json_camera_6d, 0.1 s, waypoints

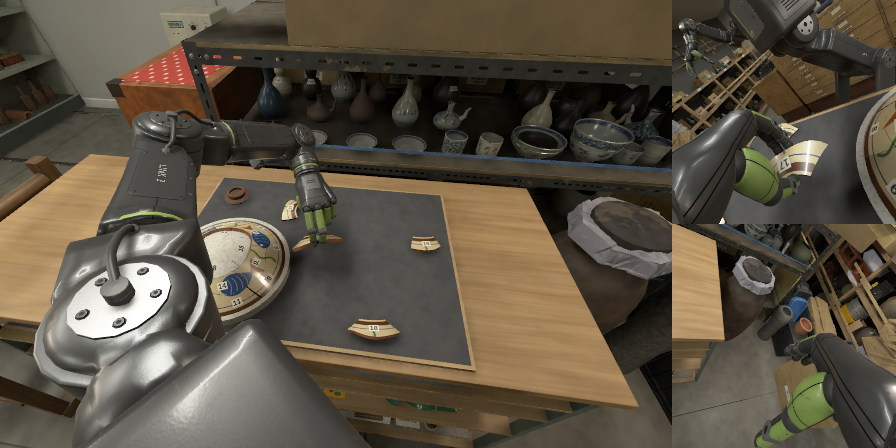R 470 242 85, 0 70 72, 71 -50 49, 96, tips 15 -12 123, 21 106 124, 4 106 125, -13 107 122, -28 104 102. L -48 27 650, 12 91 41, -30 -36 88, 31, tips 15 -25 124, 24 -70 125, 6 -71 125, -10 -43 56, -22 -42 51. Base. Head 46 46. Camera 592, 0 -70 -72
{"right": {"position": [0.470, 0.242, 0.085], "rotation": [-0.700, -0.513, 0.496, 0.714, -0.502, 0.489], "gripper": 0.096, "thumb": [0.015, -0.012, 0.123], "index": [0.021, 0.106, 0.124], "middle": [0.004, 0.106, 0.125], "ring": [-0.013, 0.107, 0.122], "little": [-0.028, 0.104, 0.102]}, "left": {"position": [-0.048, 0.027, 0.650], "rotation": [-0.947, 0.228, -0.228, -0.299, -0.358, 0.885], "gripper": 0.031, "thumb": [0.015, -0.025, 0.124], "index": [0.024, -0.070, 0.125], "middle": [0.006, -0.071, 0.125], "ring": [-0.010, -0.043, 0.056], "little": [-0.022, -0.042, 0.051]}, "base": [0.000, 0.000, 0.000], "head": [0.795, 0.800]}

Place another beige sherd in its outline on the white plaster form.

{"right": {"position": [0.470, 0.241, 0.086], "rotation": [-0.700, -0.512, 0.497, 0.714, -0.503, 0.488], "gripper": 0.096, "thumb": [0.015, -0.012, 0.123], "index": [0.021, 0.106, 0.124], "middle": [0.004, 0.106, 0.125], "ring": [-0.013, 0.107, 0.122], "little": [-0.028, 0.104, 0.102]}, "left": {"position": [-0.047, 0.027, 0.650], "rotation": [-0.947, 0.228, -0.228, -0.299, -0.357, 0.885], "gripper": 0.017, "thumb": [0.016, -0.036, 0.122], "index": [0.024, -0.066, 0.124], "middle": [0.007, -0.066, 0.123], "ring": [-0.010, -0.042, 0.056], "little": [-0.021, -0.041, 0.051]}, "base": [0.015, -0.014, 0.111], "head": [0.793, 0.800]}
